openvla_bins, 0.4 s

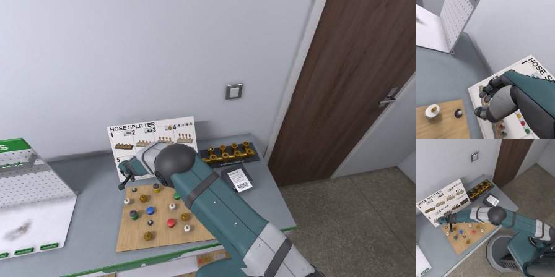R -363 181 940, -6 65 76, -73 -55 41, 21, tips 15 29 124, 24 65 125, 6 65 126. Base. Camera 928, 0 -69 -72

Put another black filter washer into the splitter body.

124 144 142 128 127 127 57 128 128 128 128 128 128 128 128 128 128 128 128
